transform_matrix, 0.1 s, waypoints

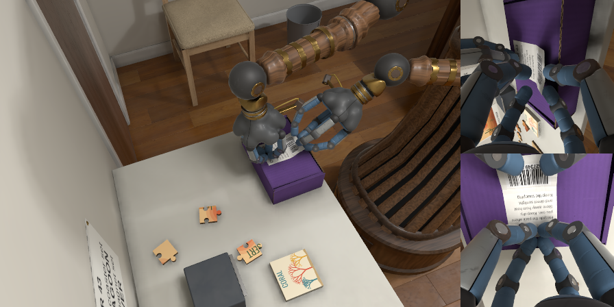R 685 -2 90, -17 1 -99, 73 67 -12, 7, tips 0 -14 179, 14 0 179, -1 13 178, -13 1 178. L 575 -2 100, 78 -4 -62, -47 -69 -55, 30, tips 0 25 179, 25 0 179, 0 -25 179, -25 0 179. Base. Camera 935 551 902, -15 -58 -80, -94 34 -6
right matrix: -0.663 0.730 -0.165 0.685 0.739 0.674 0.009 -0.002 0.118 -0.116 -0.986 0.090; gripper: 0.007; thumb: 0.000 -0.014 0.179; index: 0.014 0.000 0.179; middle: -0.001 0.013 0.178; ring: -0.013 0.001 0.178
left matrix: 0.406 -0.475 0.781 0.575 -0.727 -0.686 -0.039 -0.002 0.554 -0.552 -0.623 0.100; gripper: 0.030; thumb: 0.000 0.025 0.179; index: 0.025 0.000 0.179; middle: 0.000 -0.025 0.179; ring: -0.025 0.000 0.179
base: 0.000 0.000 0.000

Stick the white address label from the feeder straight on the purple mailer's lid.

right matrix: -0.665 0.728 -0.165 0.685 0.736 0.676 0.017 -0.002 0.124 -0.110 -0.986 0.084; gripper: 0.019; thumb: 0.000 -0.014 0.180; middle: 0.000 0.025 0.184; ring: -0.025 0.003 0.183
left matrix: 0.407 -0.477 0.779 0.576 -0.728 -0.685 -0.039 -0.001 0.552 -0.551 -0.626 0.101; gripper: 0.031; thumb: 0.000 0.026 0.179
